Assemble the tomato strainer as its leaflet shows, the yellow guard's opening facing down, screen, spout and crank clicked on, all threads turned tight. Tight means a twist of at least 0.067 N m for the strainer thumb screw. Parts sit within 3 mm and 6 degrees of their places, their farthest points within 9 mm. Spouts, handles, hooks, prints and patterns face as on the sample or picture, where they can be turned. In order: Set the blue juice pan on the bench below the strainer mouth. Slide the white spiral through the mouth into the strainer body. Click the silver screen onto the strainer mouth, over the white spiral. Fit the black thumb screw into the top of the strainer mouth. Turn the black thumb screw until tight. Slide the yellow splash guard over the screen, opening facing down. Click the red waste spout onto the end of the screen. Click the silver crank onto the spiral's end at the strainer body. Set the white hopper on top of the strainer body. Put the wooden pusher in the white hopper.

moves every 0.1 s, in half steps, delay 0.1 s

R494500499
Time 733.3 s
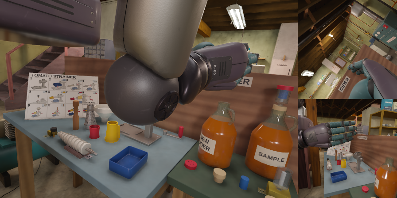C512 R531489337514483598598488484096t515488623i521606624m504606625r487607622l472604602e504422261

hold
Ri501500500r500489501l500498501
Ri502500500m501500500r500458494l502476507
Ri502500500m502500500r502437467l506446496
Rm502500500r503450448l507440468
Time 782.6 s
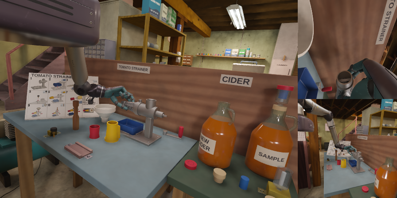C512 R478550448581554476550457575032t516519624i524565625m507568625r490543556l478542551e416449402

R516500485
R526500478
R534500472
R540500466
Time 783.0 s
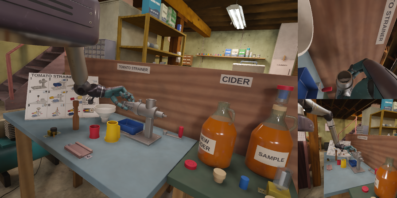C512 R479550447581554477550458575032t517519624i524565625m507568625r490543556l478542551e416448402

R540500466
hold
Rt502543483
hold
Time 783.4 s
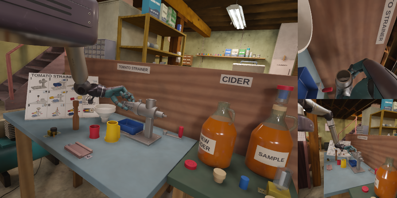C512 R479550447580555478550458576032t519519624i525565626m507568625r490543556l478542551e416447402

hold
R524502479
R511502488
R501502497
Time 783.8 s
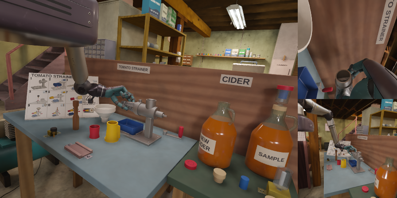C512 R479550447580555478550458576032t520519624i525565626m508568625r490543556l478542551e416446402

R492500503
R492500503
hold
hold
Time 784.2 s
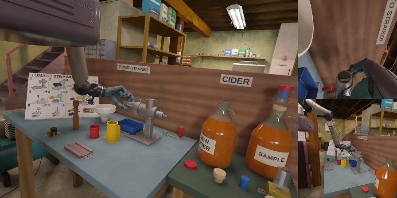C512 R478550448581554476551458575032t517519624i524565625m507568625r490543556l478542551e417448402

hold
hold
R501498497
R504500495t502533490i497483494m499484494
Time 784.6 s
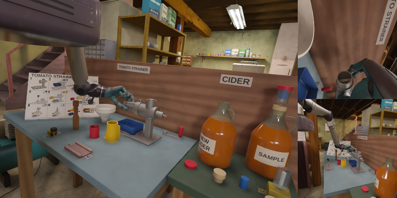C512 R478550448581553476551458575032t517520624i524565626m507568625r490543556l478542551e416449402

Rt501512498i499494498m500494498
Rt500499500i500501500m500501500
R501500494t500497500i500503500m500503500
Ri500504500m500504500
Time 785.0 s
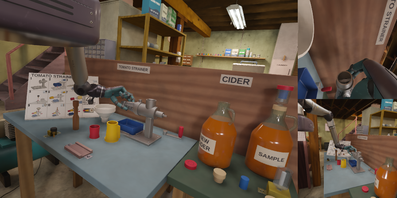C512 R478550448581553476550457575036t516517625i524566626m507569625r490543556l478542551e416449402

hold
R497498495t500495499i500510500m500506500r500499502l500499501
R483490499t499498500i500508500r500498504l501498503
R464478504t499502500i500504500m500502500r500497505l500498505
